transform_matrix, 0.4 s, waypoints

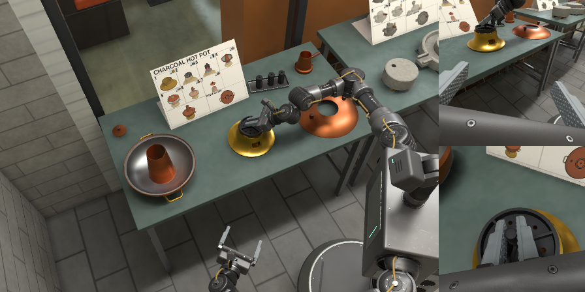R 629 -428 123, 81 -8 -58, -10 -99 0, 14. L 543 133 206, -12 -97 -20, -97 16 -18, 110. Base. Camera 436 681 1623, 16 -53 -83, -97 -23 -4
right matrix: 0.580 -0.103 0.808 0.629 -0.058 -0.995 -0.085 -0.428 0.812 0.002 -0.583 0.123; gripper: 0.014
left matrix: -0.207 -0.971 -0.119 0.543 -0.176 0.157 -0.972 0.133 0.962 -0.180 -0.204 0.206; gripper: 0.110
base: 0.000 0.000 0.000

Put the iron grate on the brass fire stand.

right matrix: 0.578 -0.104 0.809 0.629 -0.059 -0.995 -0.085 -0.429 0.814 0.001 -0.581 0.103; gripper: 0.000
left matrix: -0.207 -0.971 -0.119 0.542 -0.176 0.157 -0.972 0.133 0.962 -0.180 -0.203 0.207
